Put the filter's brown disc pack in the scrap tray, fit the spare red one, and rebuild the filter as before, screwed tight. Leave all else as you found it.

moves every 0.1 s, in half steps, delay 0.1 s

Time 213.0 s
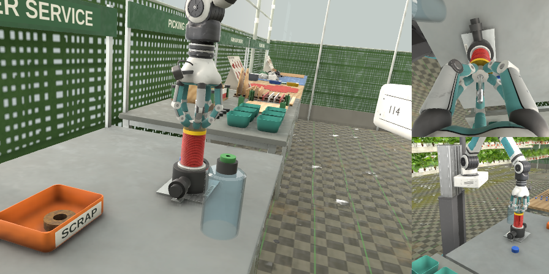C515 R498546444500600500495500600025t500479646i521494646m512517646r488516646l479494646e562414404

R501496498500604500500
R500496500500604500500
R500496500502604501500i471507481r518478481
R500496500502604501500t500514493i480505489m487484489r513485489l520503489
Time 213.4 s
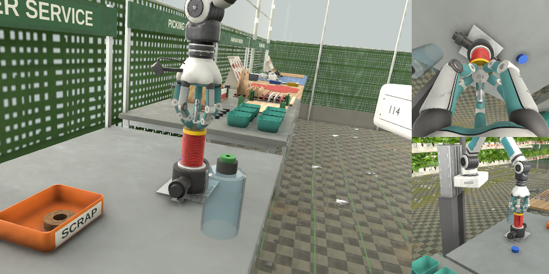C515 R498546444501600500568500574025t500479646i521494646m512517646r488516646l479494646e562414404

R500496500500604500500t500503499i495501498m497496498r503496498l505501498
R500496500499604502500t500499500i501500500m500501500r500501500l499500500
R500496500502604501500
R500498500500596500500t500499499m500500499r500500499
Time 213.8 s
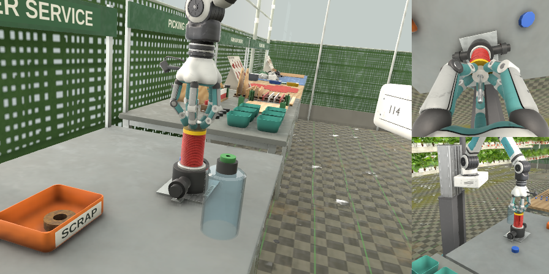C515 R498545444500600500600500503029t500478647i522494647m513518647r487518647l477494647e562414404

R503498499500558500500i501500499m500500499l500499499
R503498499500520500500t500496500i503499499m501502499r498501499l498498499
Rt500492500i507497499m504507499r495506499l494496499
Rt500491500i508496500m506510499r492509499l491496500
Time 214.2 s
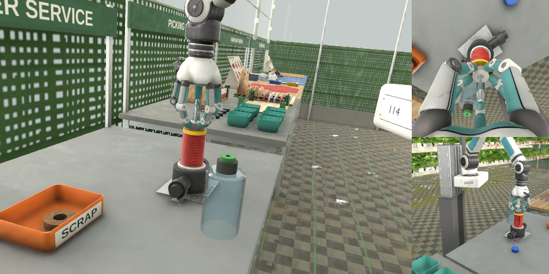C515 R498546444500600500594500467033t500475646i524493646m515520647r486520646l476493646e562414404

Rm505507500r495507501l493497501
Rt500496501i504498501m502503501
R502498501500502500500r500501501
R502498501500500500500
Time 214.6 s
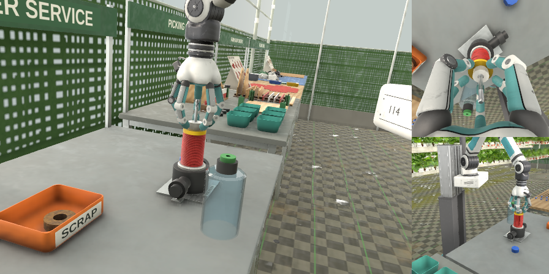C515 R498545444500600500594500467051t500467646i531490646m520527647r480527647l469490647e562414404

R503498499500466500500
R503498499500424500500
R503498499500404500500
R503498499499400502500
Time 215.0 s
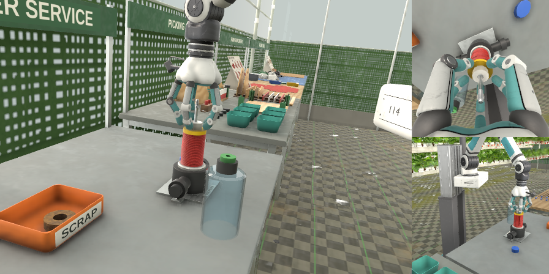C515 R498545444501600500600499504050t500467647i531490646m519527647r480527647l469490647e562414404

R503498499499398502500
R502498501500398500500
R502498501500398500500
R503498499500398500500
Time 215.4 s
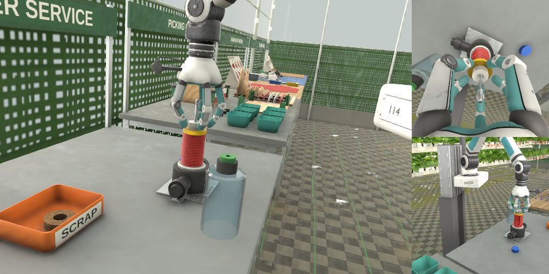C515 R498545444500600500568500573050t500467647i531490646m519527647r480527647l469490647e562414404

R503498499500398500500
R500498500500398500500
R502500501500400500500
R503500499500400500500
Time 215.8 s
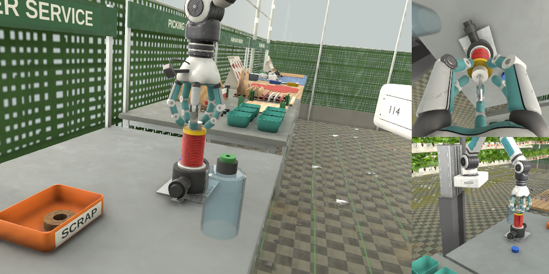C515 R498545444500600500497500600050t500467647i531490646m519527647r480527647l469490647e562414404

R503498499500398500500
R503496499500398500500
R502498501500398500500
R502498501498398499500
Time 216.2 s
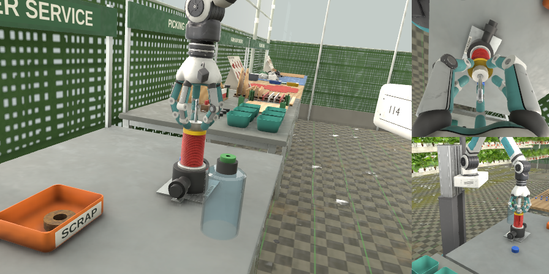C515 R498545444500600500427500569050t500467647i531490646m519527647r480527647l469490647e562414404

R503498499498398499500
R501498498500398500500
R501498498500400500500t500502500i499500500m499498500r501498500l502501500
R502498501500400500500t500506500i496502500m497495500r503495500l505502500
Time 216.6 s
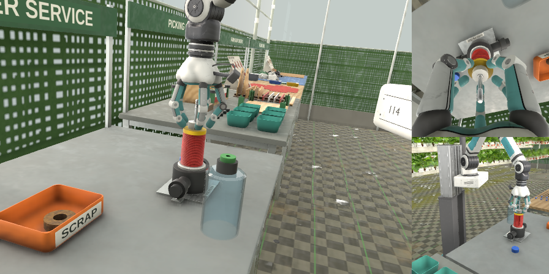C515 R498545444501600500400501497050t500467647i531490646m519527647r481527647l469490647e562414404

R502498501499398502500t500509500i492503500m495493500r505493500l508503500
R503498499499398502500t500511500i490503500m493491500r506491500l510503500
R503498499500400500500t500506500i489503500m496495500r507491500l511503500
R503498499500430500500t500506500i495502500m496495500r504495500l506502500
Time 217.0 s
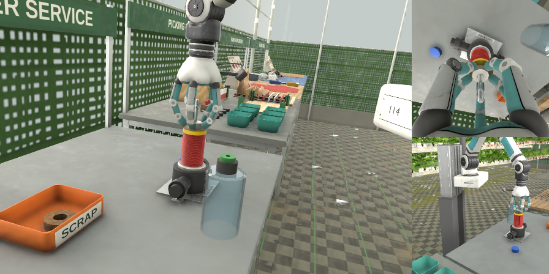C515 R498545444500600500431500428032t500476647i524492647m514519647r485520647l477493647e562414404

Rt500501499m499498499r501499499l502501499
R502500501500528500500t500509496i491503495m494491495r507491494l509503495
R500500500500574500500t500516491i481506488m488483488r513482487l520506488
R500500500502598501500t500522487i473510481m482476481r518475480l528508481
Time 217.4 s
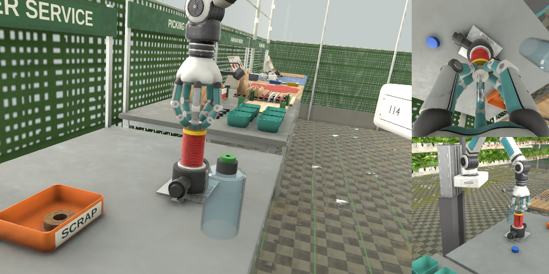C515 R498545444500600499433500426028t500478647i521492647m513517647r487519647l479494647e562414404

R503498499502604501500t500522487i473511481m482477481r517475481l528508481
R503496499500602500500m481477481r517475481
R500496500500602500500l528507482
R500496500500604500500
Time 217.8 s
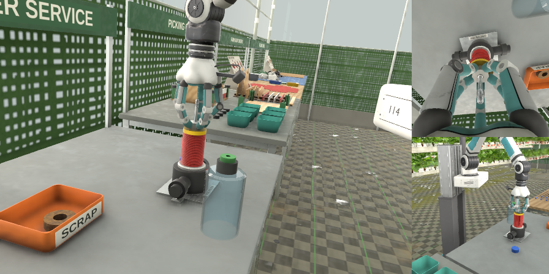C515 R498546444500600500400500494026t500479646i520492646m513516646r488518646l480495646e562414404

R500496500500602500500
R500496500500602500500
R500496500502604501500
R502496501502596501500i474512482r516474481l529506482
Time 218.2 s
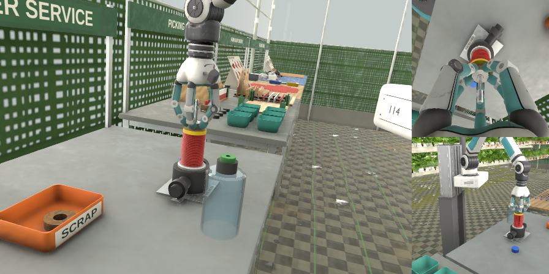C515 R498546444501600500426501567026t500479646i520492646m512516646r488518646l480494646e562414404

R500496500499576502500
R500496500499560502500
R503496499500554500500
R501496498500552500500
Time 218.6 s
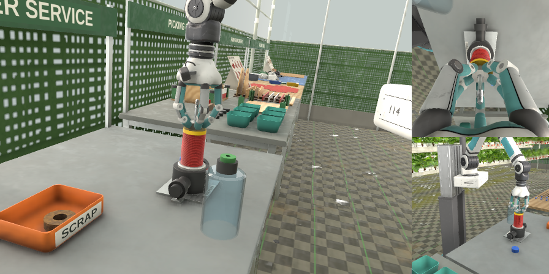C515 R498546444500600500473500596026t500479646i519492646m512516646r487517646l480494646e562414404

R500496500500552500500
R500496500502552501500i475513482m482478482l529505481
R501496498502552501500
R500496500499552502500
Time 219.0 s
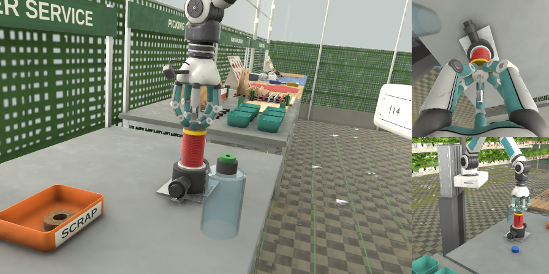C515 R498546444501600500512500599026t500479646i519492646m513516646r487518646l480495646e562414404

R500496500499552502500
R500496500500548500500i475515482m480479482l530503481
R500496500500536500500
R502498501500498500500i475518481m478480481r513473481l530500481
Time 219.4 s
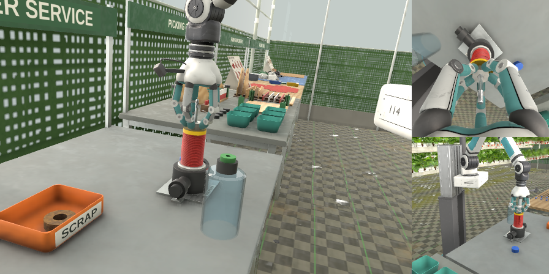C515 R498546444501600500546500589026t500479646i519490646m515515646r489518646l480496646e562414404

hold
Rm477481481l530499481
R503498499
Ri476518481
Rt500519489i476514483m482480484r514476484l527503483
Rt500509496i489507494m490491494r506488494l513500494
R503498499499500502500t500499500i499500500m499500500r500499500l500500501
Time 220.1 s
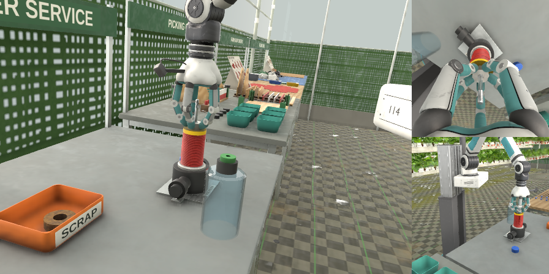C515 R498546444501600500542500591026t500479646i520491646m514516646r488518646l480495646e562414404

R503498499501498503500i501500500m500501500r499500500l500499500
R503500499500498500500l500499500
R503500499500498500500t500500499i500501499m500500499r500500499l500499499
R502500501500498500500t500501499m499499499r500499499l501500499
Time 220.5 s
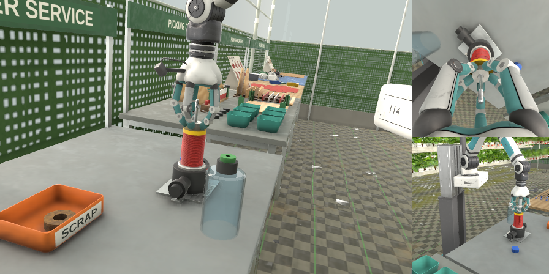C515 R498546444500600500540500592030t500477647i522490646m515517647r487519647l478495647e562414404

R502488501500498500500t500497499i502500499m501502499r498502499l498499499
R503472499t500493500i507499500m504507500r496505500l493496500
R503446499t500488500i512498500m506511500r493509499l488494499
R503424499r494508500l489495500
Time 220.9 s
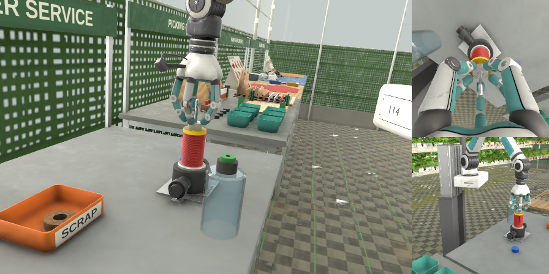C515 R498542444500600500539500592038t500473646i525490646m517521646r485522646l475493646e563413404

R503416497500496500500i506499500r496505500l493497500
R505422491500490500500i502500501l498499501
R511438470500482500500
R520456446500474500500
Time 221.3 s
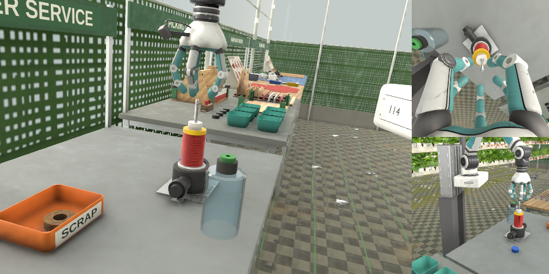C515 R499525442499600500534500594054t500465646i533489646m521528646r480528646l466489646e571407399

R530476426500470500500
R535494413500466500500t500501500
R537510407498464499500
R537524407498464499500
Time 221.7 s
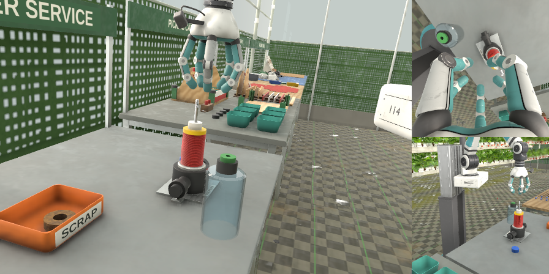C515 R505521425499600500510500599054t500465646i533489647m521529646r480528646l467489647e580401390

R533536412500466500500
R532544416500466500500
R530554426498466499500
R525564439498466499500
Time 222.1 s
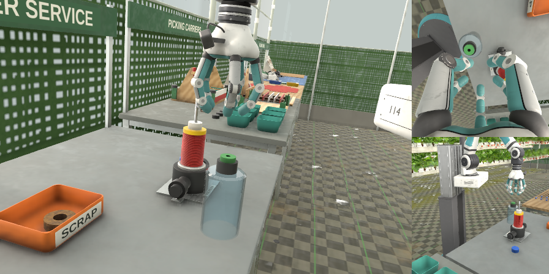C515 R512530405500600501483499599054t500465646i533489647m521529646r480528646l467489647e585399383

R517558460498472499500
R509542482498482499500
R504524495500492500500
hold
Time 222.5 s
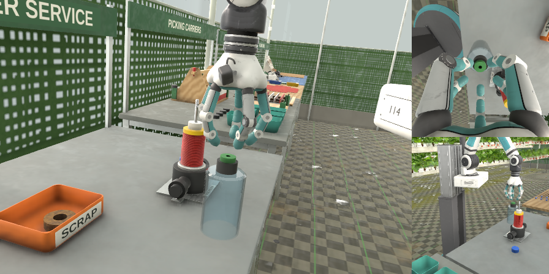C515 R515541398500600500465500594054t500465646i533489647m521529646r480528646l467489647e579400383

hold
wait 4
R501498503
hold
hold
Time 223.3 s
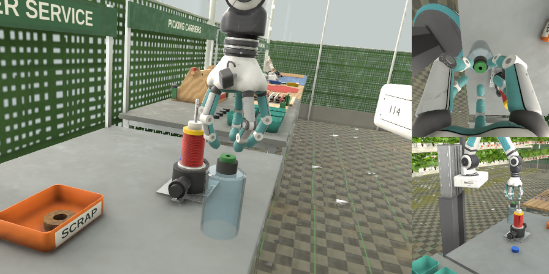C515 R515542398500600500465500594054t500465646i533489647m521529646r480528646l467489647e578401383

R502514501
R502530501
R502540501
R502542501
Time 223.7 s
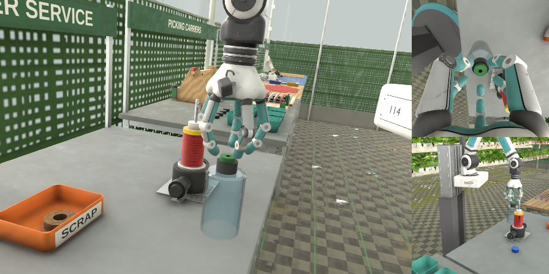C515 R515546398500600500465500594054t500465646i533489647m521529646r480528646l467489647e576402383

R502534501
R502522501499498502500i498501500m499499500r500499501l502501500
R502510501t500504501i494502500m497496500r502496501l505502500
R502502501500498500500t500508500i491503499m495493500r504494500l508503499
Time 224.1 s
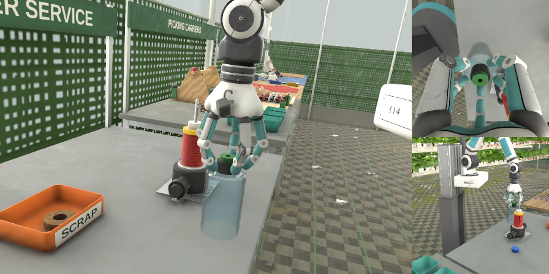C515 R515553398500600500465500593053t500466646i532489647m521528646r480528647l468489647e569405385

R502498501500496500500t500511500i492503500m493491500r506492500l510503500
Rt500505500m496494500r504495500l505501500
R502498501500498500500t500505500i495502500m497496500r503496500l504501500
R502500501500496500500i496501498m498498498r503497498l503501498
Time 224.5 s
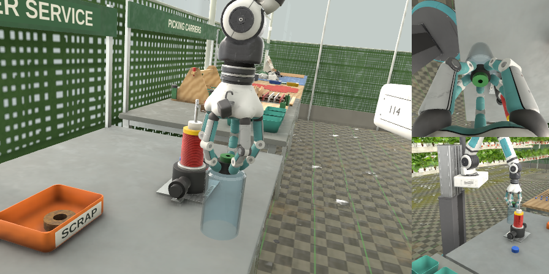C515 R515553398500600500463500593037t500474647i525492647m516521647r484522647l476492647e569405385

R502500501t500508496i490504495m494492495r507491495l510504495
Rt500512494i484505491m490486492r511486491l516506492
Rt500513493i483506491m489485491r511484490l517506491
hold
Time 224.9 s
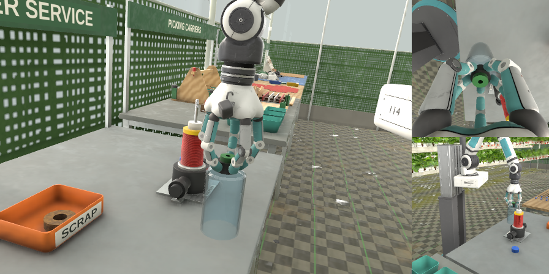C515 R515553398500600500461500592034t500476646i523492646m514520646r485521647l477493646e569405385

R502496501l516505492
R502488501500504500500m490486492
R502474501500508500500
R501454503
R500432504
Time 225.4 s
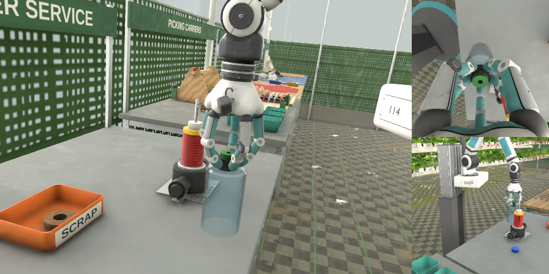C515 R515551398500600500464500593033t500476646i522492646m514520646r485521646l477493646e571404384

R498412510
R496400518
R491396529
R488398538500498500500m491486492r509483491l516504492
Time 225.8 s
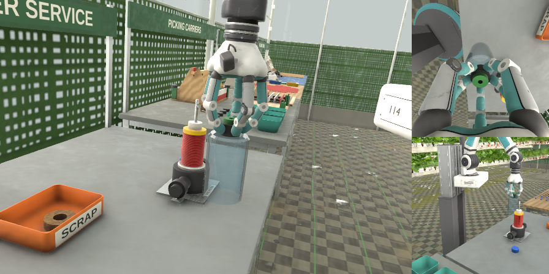C515 R515533400500600500464500593033t500476646i522492646m514520646r485521646l477493646e585399382

R485402546
R482408553
R479414561500498500500
R475418567
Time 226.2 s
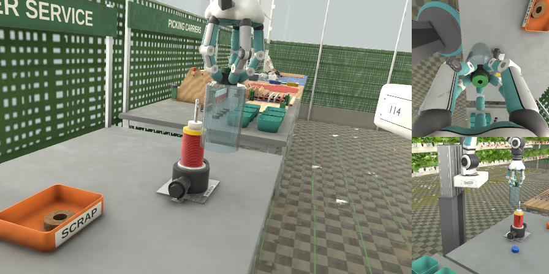C515 R511511409500600500464500593033t500476646i522492646m514520646r485521646l477493646e594396381

R473424573
R473432577501498498500
R472444581
R472456581
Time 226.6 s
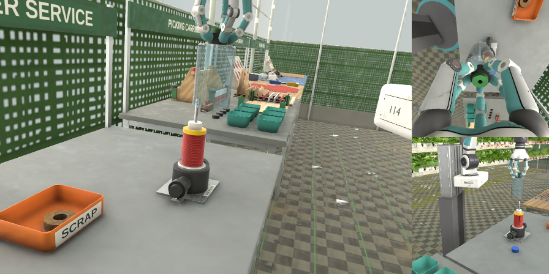C515 R505494425500600500462500593033t500476646i522492646m514520646r485521646l477493646e591397384

R476478570
R481498555
R488518536
R495536519502498501500
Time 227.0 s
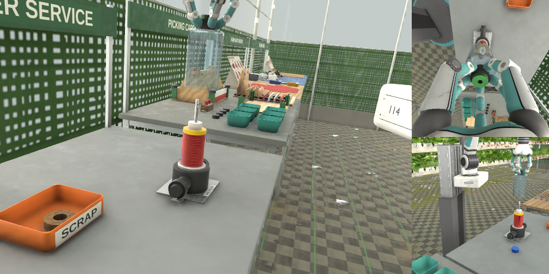C515 R499489441500600499462501592033t500476646i522492646m514520646r485521646l477493646e584400391

R499556508
R502570501
R503584499
R503590499
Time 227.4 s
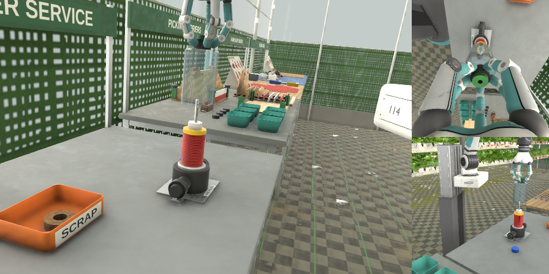C515 R498501444500600500461500592033t500476646i522492646m514520646r485521646l477493646e579402394

R503586499
R503574499499500502500
R503552499
R503528499
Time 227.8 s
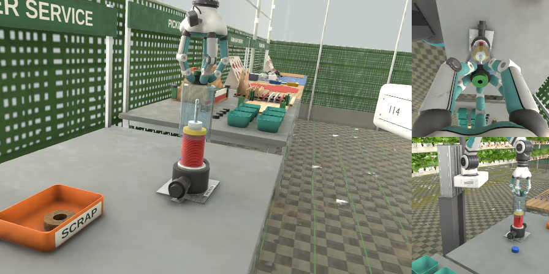C515 R498521444500600500461500592033t500476646i522492646m514520646r485521646l477493646e573406398

R503512499
hold
hold
hold
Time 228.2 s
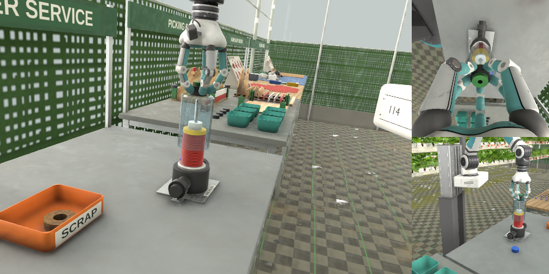C515 R498525444500600500461500592033t500476646i522492646m514520646r485521646l477493646e571407399

hold
hold
R503496499
hold
R503496499
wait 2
R503500499t500513493i485506492m492486492r509483490l516506492
R501504498
R501506498
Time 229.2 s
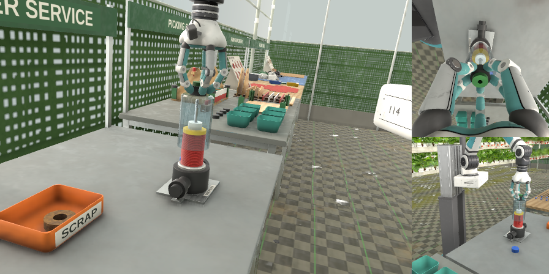C515 R498526443500600500461500592033t500476646i522492646m514520646r485521646l477493646e571407399

R501508498
R503508499
R503508499
R503498499
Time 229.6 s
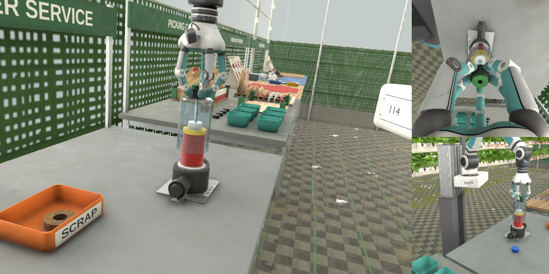C515 R498527443500600500461500592033t500476646i522492646m514520646r485520646l477493646e570407399

hold
R502498501
hold
hold
hold
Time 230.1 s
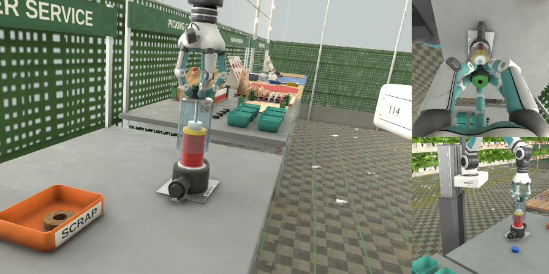C515 R498527443500600500461500592033t500476646i522492646m514519646r485520646l477493646e570407399

hold
R504500500r508483491l516505492
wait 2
R503502499
R503500499
